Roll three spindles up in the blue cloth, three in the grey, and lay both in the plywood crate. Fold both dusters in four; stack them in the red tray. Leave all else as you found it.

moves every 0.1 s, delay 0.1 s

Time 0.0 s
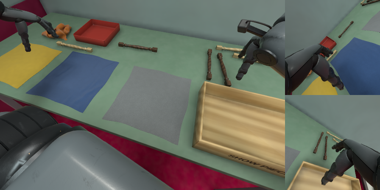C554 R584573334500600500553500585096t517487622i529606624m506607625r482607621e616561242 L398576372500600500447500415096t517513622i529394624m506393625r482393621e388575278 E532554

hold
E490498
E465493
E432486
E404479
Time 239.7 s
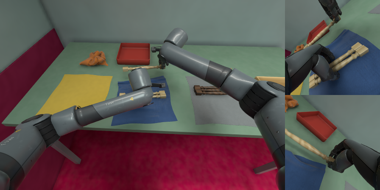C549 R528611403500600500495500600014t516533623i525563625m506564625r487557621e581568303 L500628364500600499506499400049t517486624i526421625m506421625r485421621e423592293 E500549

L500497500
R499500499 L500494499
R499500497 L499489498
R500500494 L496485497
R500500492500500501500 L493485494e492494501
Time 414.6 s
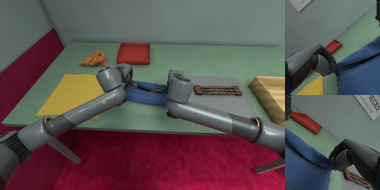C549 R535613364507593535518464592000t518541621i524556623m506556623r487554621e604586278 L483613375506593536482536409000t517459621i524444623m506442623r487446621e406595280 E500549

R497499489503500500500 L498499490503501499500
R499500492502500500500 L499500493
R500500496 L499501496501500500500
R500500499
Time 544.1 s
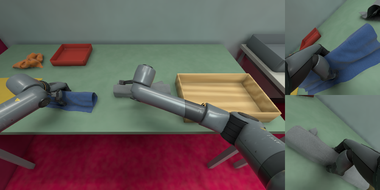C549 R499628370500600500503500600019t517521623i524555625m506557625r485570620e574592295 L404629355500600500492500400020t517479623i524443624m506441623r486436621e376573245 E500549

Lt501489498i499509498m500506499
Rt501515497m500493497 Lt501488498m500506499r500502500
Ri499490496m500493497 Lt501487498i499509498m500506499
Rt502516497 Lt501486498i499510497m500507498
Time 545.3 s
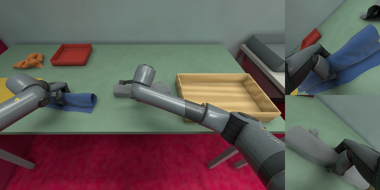C549 R498628370500600500503500600019t516520623i524554625m506556625r485570620e574592295 L404629356500600500492500400019t516482624i524448625m506446626r486440620e375573245 E500549

Li499511496
Lm500508497
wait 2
L500501500i499511496
R501502500 Lm500508496
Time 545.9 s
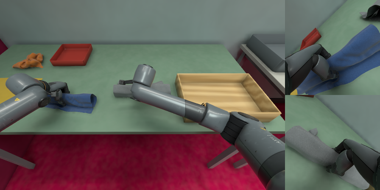C549 R499628370500600500503500600019t516520623i524554625m506556625r485570620e574592295 L404629356500600500492500400019t516483624i524448625m506447626r486440620e375573245 E500549

R501500500 L500499500
R500499500 L500498500i499511496
R500497500 L500497500
R500496500 L500495500
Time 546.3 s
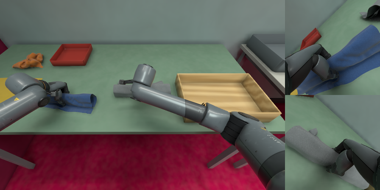C549 R499628370500600500503500600019t516520623i524554625m506556625r485570620e574591295 L404628355500600500492500400019t516483624i524449625m506447626r486440620e375572245 E500549

R500494500 L500493499
R500493500 L501493499t502478496
R500491500 L501492500
R500490500e502494503 L500490500
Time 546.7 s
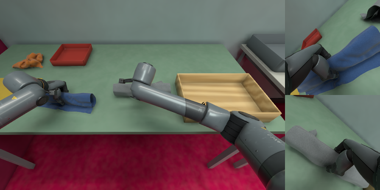C549 R499626370500600500503500600019t516519623i524554625m506555625r485570620e574591295 L404626355500600500492500400019t516483624i524449625m506447626r486440620e375571244 E500549

R501489500 L500489500
R501489499 L500489500
R500490499 L500489500e498491501
R500491500 L500491500
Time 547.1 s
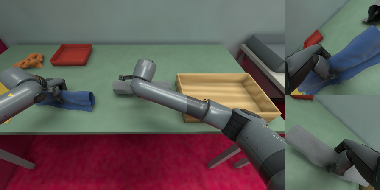C549 R499622369500600500503500600019t516519623i524554625m506555625r485570620e574589296 L404622355500600500492500400019t516483624i524449625m506447626r486440620e374569244 E500549

R500493500 L501494499
R500496500 L501496499
hold
hold
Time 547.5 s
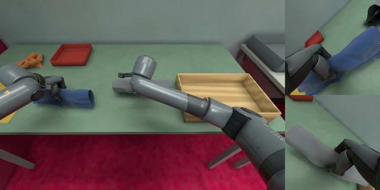C549 R499619370500600500503500600019t516519623i524554625m506555625r485570620e574588297 L404619355500600500492500400019t516483624i524449625m506447626r486440620e374567244 E500549

L500499500
hold
hold
hold
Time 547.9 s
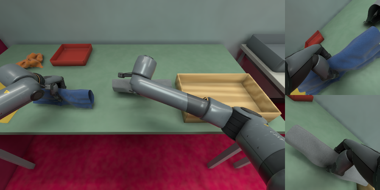C549 R499619370500600500503500600019t516519623i524554625m506555625r485570620e574588297 L404619355500600500492500400019t515483624i524449625m506447626r486440620e374567244 E500549

hold
hold
Li499510496m500507497
Rm500496499 Lt502481496
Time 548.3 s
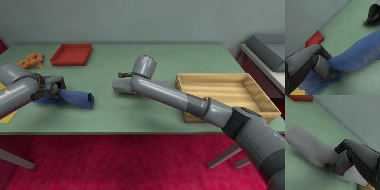C549 R499619370500600500503500600010t517525623i524551624m506552624r485570620e574588297 L404619355500600500492500400012t515479624i524451625m506449625r486440620e374567244 E500549

hold
Rt501510498i499494498m500497499
Rm500497499 Lm500506497
Rt501511498i499493498
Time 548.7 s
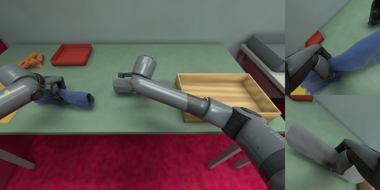C549 R499619370500600500503500600006t517527622i524550623m506550624r485570620e574588297 L404619355500600500492500400011t515478624i524450625m506450625r486440620e374567244 E500549

Rm500497499 Lt502490499i500502499m500502499r500502501
Ri499492498m500496499 Lt502485497i500505498m500503498r501508501
Lt502480496i499508497m500505498r501512501
Rt502513497 Li499510496
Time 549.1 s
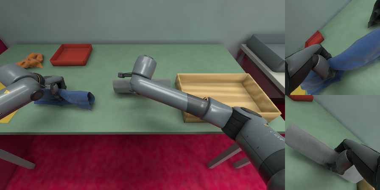C549 R499619370500600500503500600006t516526623i524549624m506549624r485570620e574588297 L404619355500600500492500400011t516477624i524449625m506449625r487443621e374567244 E500549

Ri499491496 Lm500506497
Rm500496498 Lt502481496
hold
Lt501490499i500503499m500502499
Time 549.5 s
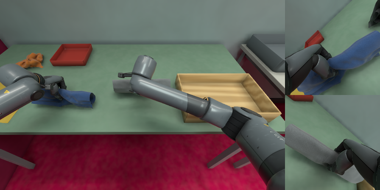C549 R499619370500600500503500600006t516526623i524548624m506548624r485570620e574588297 L404619355500600500492500400010t516476624i524449625m506450625r487451622e374567244 E500549

Lt501485497i499507498m500504498
Lt501480495i499510496m500505497
Lt501479495m500506498
hold
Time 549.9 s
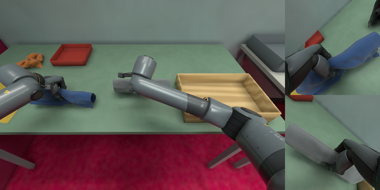C549 R499619370500600500503500600005t516526623i524548624m506548624r485570620e574588297 L404619355500600500492500400010t517476624i524448625m506450625r487452622e374567244 E500549

hold
Li499511496m500506497
hold
hold
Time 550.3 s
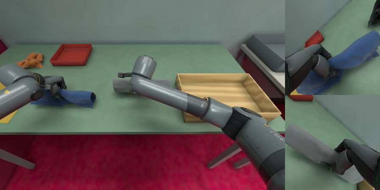C549 R499619370500600500503500600005t516526623i524548624m506548624r485570620e574588297 L404619355500600500492500400010t517475624i524448625m506450626r487451622e374567244 E500549

hold
hold
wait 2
R500498499 L500497500
R501497499 L501495500
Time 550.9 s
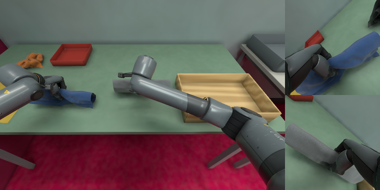C549 R499619370500600500503500600005t516526623i524548624m506548624r485570620e574588297 L404619355500600500492500400010t517475624i524447626m506450626r487451622e374567244 E500549

R501495499 L501492500
R501493499 L501489499500499500500
R501492499 L501486499
R501492499 L501486499
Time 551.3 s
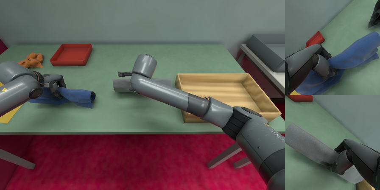C549 R499617369500600500503500600005t516526623i524548624m506548624r485570620e574588297 L404616355500600500492500400010t517475624i524447626m506450626r487451622e374565244 E500549

R501491499 L502485500
R501491498 L502484500
R501492498 L502484500500499500500
R501492499500499500500 L502484500
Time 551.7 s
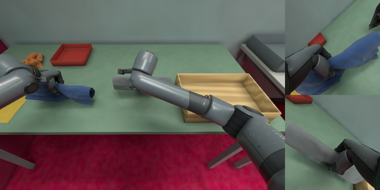C549 R499614369500600500503500600005t516526623i524548624m506548624r485570620e575587297 L405610355500600500493500400010t517475624i524447626m506450626r487451622e373562245 E500549

R501491499 L502484499
R501491498 L501485499
R501491498 L501485500500499500500
R501492499 L502484500
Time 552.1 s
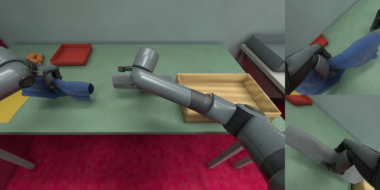C549 R500610368500600500502500600005t516526623i524548624m506548624r485570620e575586298 L405604355500600500494500400010t517475624i524447626m506450626r487451622e373560245 E500549

R501492499 L502486499
R500493499 L502488499
R500495499 L501491500
R500497499 L500495500499499500500
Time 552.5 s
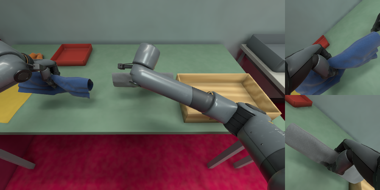C549 R500607368500600500502500600005t516526623i524548624m506548624r485570620e575585298 L406598355500600500494500400010t516475624i524447626m506450626r487451622e373557245 E500549

hold
L500498500
hold
hold
